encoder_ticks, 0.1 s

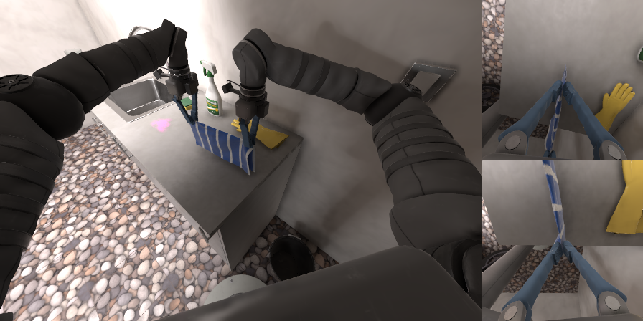R joints 92 36 -76 106 -131 131 -22, 488 -141 158, 0 0 -100, 71 -71 0, 2. L joints 102 5 -97 47 -115 115 -131, 669 42 159, 0 0 -100, 71 -70 0, 2. Camera 97 -19 516, 66 -15 -74, -23 -97 0
3097,2463,1178,3256,554,3533,1799,2,3210,2102,941,2581,738,3353,560,2

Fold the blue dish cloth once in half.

3053,2438,1188,3314,535,3521,1882,0,3181,2203,973,2756,709,3329,647,0
